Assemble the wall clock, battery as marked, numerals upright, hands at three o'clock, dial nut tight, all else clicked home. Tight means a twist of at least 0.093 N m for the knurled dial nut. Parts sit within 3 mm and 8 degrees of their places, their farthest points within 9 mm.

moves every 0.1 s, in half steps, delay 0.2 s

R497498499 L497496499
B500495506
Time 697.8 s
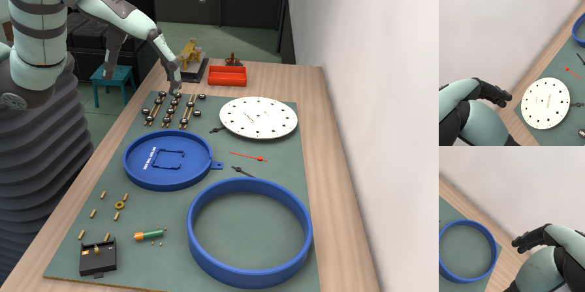C537 R475552357500600500596500472081t513490603i518589604m503590605e420568385 L481551465500600500404500528081t513510603i518411604m503410605e450540538

B500484521
B501472537
B502465545
B502468541
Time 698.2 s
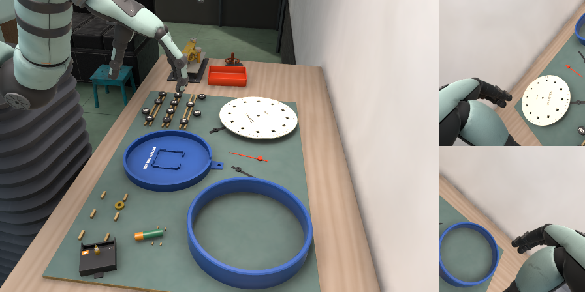C537 R479552359500600499598500478081t513490603i518589604m503590605e421568381 L478552467500600499402500522081t513510603i518411604m503410605e442539536

B501480527
hold
hold
R499492522
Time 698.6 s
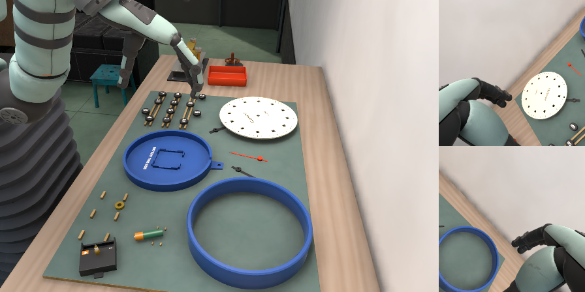C537 R482553355500600501599500487081t513490603i518589604m503590605e423568377 L472551462500600501401500513081t513510603i518411604m503410605e431540533

hold
hold
hold
hold
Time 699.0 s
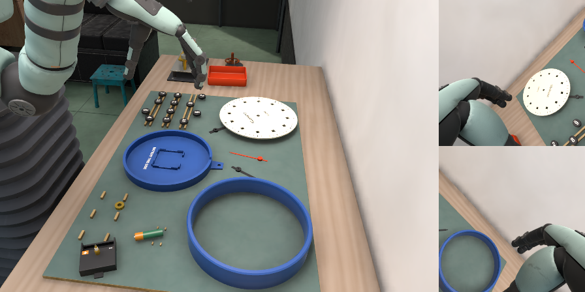C537 R482552359500600499599500487081t513490603i518589604m503590605e423568378 L473551466500600499401500513081t513510603i518411604m503410605e432540533

hold
hold
hold
R498500498 L498500498e501494504
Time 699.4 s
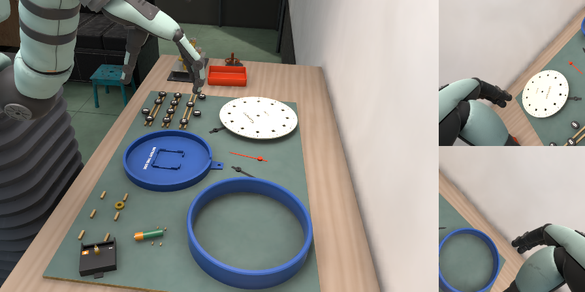C537 R482552358500600500599500486081t513490603i518589604m503590605e423568377 L473551465500600500401500514081t513510603i518411604m503410605e431540533

R497510494e502516488 L497508494e496474515
R497522494e503530483 L497520496e496468523
R497532496e507540491 L500530498e495478521
R500546500500500502500e506546501 L500542500500500502500e499490516
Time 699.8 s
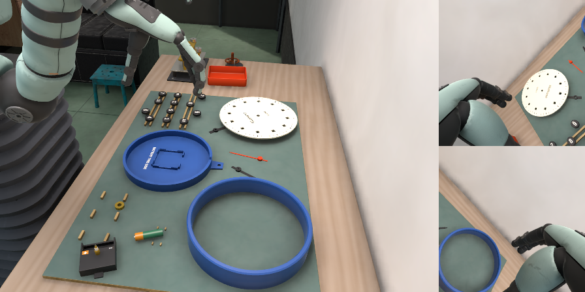C537 R482555358500600500599500486081t513490603i518589604m503590605e423572375 L473554465500600500401500513081t513510603i518411604m503410605e431535536

R504562501501500504500e501556494 L500550500e498500514
R506568499501500504500e498558490 L498546498e500510510
R506556497501500504500e506550497 L498534498e503516506
R503554495501500504500e508548501 L497532496e505518505
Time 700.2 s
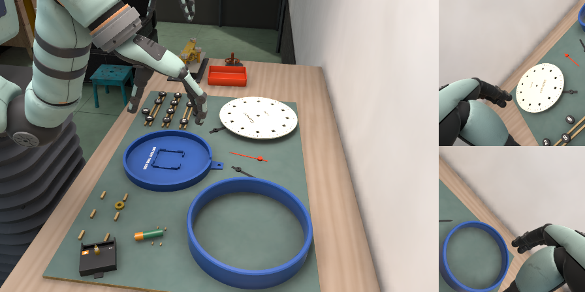C537 R483569358497600500599503486081t513490603i518589604m503590605e423584374 L473565465499600500401499513081t513510603i518411604m503410605e430535539

R503564495501500506500e503554495 L496540499e505522505
R504562497501500506500e505552495 L498538498e505524503
R506560497501500504500e505552495 L498536498e508536501
R506562497501500504500e505554495 L500540498500500502500e512552500
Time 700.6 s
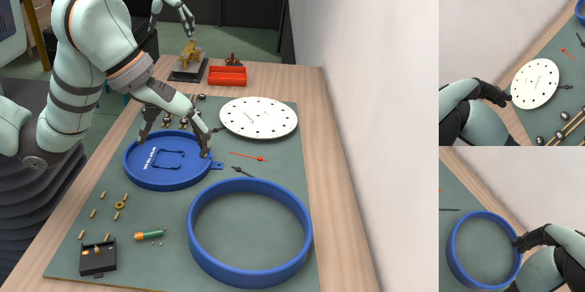C537 R485583358493600500599507486081t513490603i518589604m503590605e424595374 L473574465499600500401499513081t513510603i518411604m503410605e431539540

R504564497501500506500e506554497 L502548498501500504500e516558498
R504564497503500506500e508554499 L506552497501500504500e516556498
R506566497503500506500e508556499 L508558497501500506500e518556497
R506570497501500506500e505558495 L508564497501500506500e520560497
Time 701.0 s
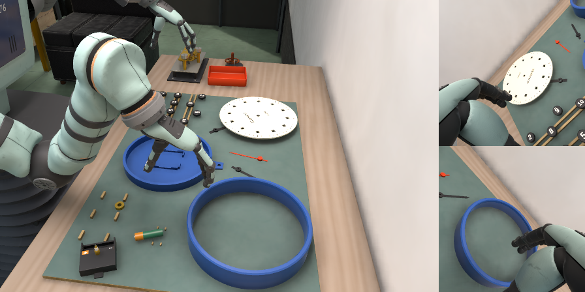C537 R486598358489599501598511486081t513490603i518589604m503590605e425607374 L474585465497600500401497513081t513510603i518411604m503410605e434551540

R506572497501500508500e503560493 L508566497501500506500e518560497
R504570497501500508500e505558495 L508562497501500508500e518558497
R502504498502500502500 L501498496500500500500
R506502497
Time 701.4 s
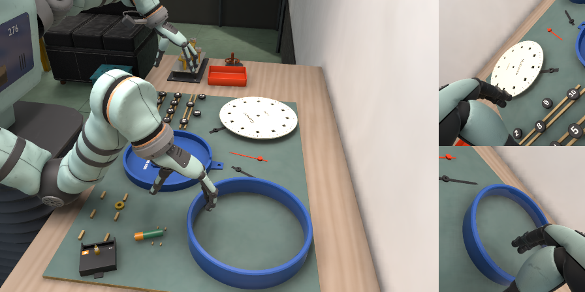C537 R487608358486599502598514487081t513490603i518589604m503590605e426616374 L475595465493600501401493513081t513510603i518411604m503410605e437559540

hold
hold
hold
E500499
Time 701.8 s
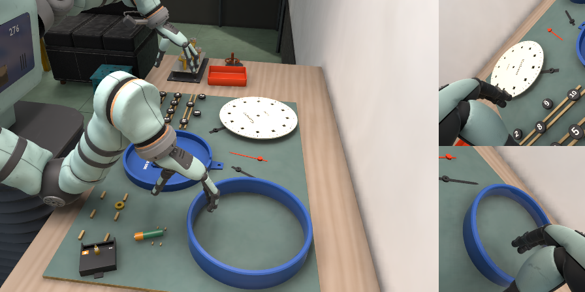C537 R488608357485599502598515487081t513490603i518589604m503590605e426615374 L475595465493600500401493513081t513510603i518411604m503410605e436559540

E501485
E503463
E504445
E504446
E503464
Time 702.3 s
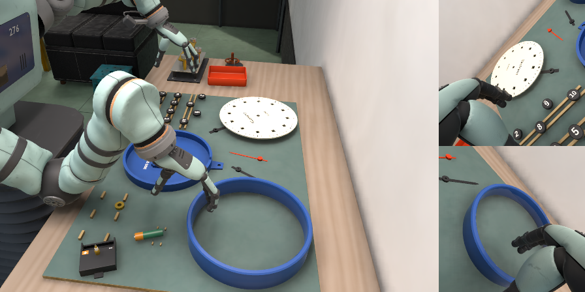C537 R488608357485599502598515487081t513490603i518589604m503590605e426615374 L475595465493600500401493513081t513510603i518411604m503410605e436559540

hold
hold
hold
hold
